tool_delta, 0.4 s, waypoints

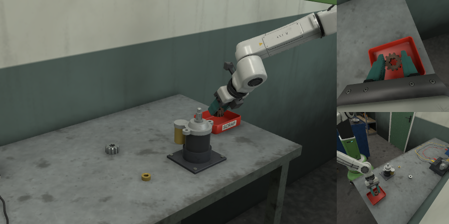R 179 545 1289, -35 77 54, 84 0 54, 40. Camera 606, 1 40 92, 100 -2 0

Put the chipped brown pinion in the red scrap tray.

R488501529501499500490
